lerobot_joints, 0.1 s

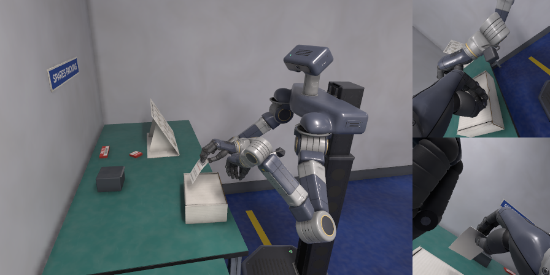R joints -4 50 -75 108 -34 -85 68, 472 129 1043, 76 20 -61, 59 16 79, 0, tips 15 43 123, 23 54 124, 6 53 125, -10 43 56, -22 42 51. L joints 76 56 -50 117 108 -101 -36, 336 217 1020, 6 -20 -98, -26 94 -21, 0, tips 14 -43 123, 22 -52 126, 4 -51 125, -13 -51 121, -28 -53 109. Torso joints 533. Base. Camera 478 1133 1552, -1 -93 -38, -100 1 1
{"right_j1.pos": -4.2, "right_j2.pos": 50.0, "right_j3.pos": -75.4, "right_j4.pos": 107.6, "right_j5.pos": -33.7, "right_j6.pos": -84.7, "right_j7.pos": 67.6, "right_grip.pos": 0, "right_thumb_x.pos": 15.2, "right_thumb_y.pos": 42.6, "right_thumb_z.pos": 123.3, "right_index_x.pos": 23.1, "right_index_y.pos": 53.8, "right_index_z.pos": 124.3, "right_middle_x.pos": 5.9, "right_middle_y.pos": 53.4, "right_middle_z.pos": 125.4, "right_ring_x.pos": -10.1, "right_ring_y.pos": 43.1, "right_ring_z.pos": 55.6, "right_little_x.pos": -21.9, "right_little_y.pos": 41.7, "right_little_z.pos": 50.8, "left_j1.pos": 76.1, "left_j2.pos": 56.0, "left_j3.pos": -49.5, "left_j4.pos": 116.6, "left_j5.pos": 107.8, "left_j6.pos": -101.3, "left_j7.pos": -35.9, "left_grip.pos": 0, "left_thumb_x.pos": 14.2, "left_thumb_y.pos": -42.7, "left_thumb_z.pos": 123.0, "left_index_x.pos": 21.6, "left_index_y.pos": -51.8, "left_index_z.pos": 125.6, "left_middle_x.pos": 4.3, "left_middle_y.pos": -50.9, "left_middle_z.pos": 124.8, "left_ring_x.pos": -12.9, "left_ring_y.pos": -51.1, "left_ring_z.pos": 121.2, "left_little_x.pos": -27.8, "left_little_y.pos": -53.0, "left_little_z.pos": 109.3, "t1.pos": 532.9, "forward.pos": 0.0, "left.pos": 0.0, "turn_left.pos": 0.0}

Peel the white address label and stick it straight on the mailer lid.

{"right_j1.pos": -3.9, "right_j2.pos": 50.1, "right_j3.pos": -75.2, "right_j4.pos": 107.2, "right_j5.pos": -33.4, "right_j6.pos": -84.2, "right_j7.pos": 67.7, "right_grip.pos": 0, "right_thumb_x.pos": 15.6, "right_thumb_y.pos": 52.0, "right_thumb_z.pos": 119.9, "right_index_x.pos": 21.8, "right_index_y.pos": 47.8, "right_index_z.pos": 121.7, "right_middle_x.pos": 5.8, "right_middle_y.pos": 46.6, "right_middle_z.pos": 122.1, "right_ring_x.pos": -10.2, "right_ring_y.pos": 43.4, "right_ring_z.pos": 55.3, "right_little_x.pos": -21.5, "right_little_y.pos": 41.7, "right_little_z.pos": 50.9, "left_j1.pos": 75.7, "left_j2.pos": 56.1, "left_j3.pos": -49.8, "left_j4.pos": 116.0, "left_j5.pos": 107.4, "left_j6.pos": -101.2, "left_j7.pos": -36.1, "left_grip.pos": 0, "left_thumb_x.pos": 14.5, "left_thumb_y.pos": -45.4, "left_thumb_z.pos": 122.7, "left_index_x.pos": 21.6, "left_index_y.pos": -49.7, "left_index_z.pos": 125.5, "left_middle_x.pos": 4.4, "left_middle_y.pos": -50.7, "left_middle_z.pos": 124.8, "left_ring_x.pos": -12.9, "left_ring_y.pos": -51.1, "left_ring_z.pos": 121.2, "left_little_x.pos": -27.9, "left_little_y.pos": -53.0, "left_little_z.pos": 109.3, "t1.pos": 532.9, "forward.pos": -40.9, "left.pos": 28.9, "turn_left.pos": -4.8}
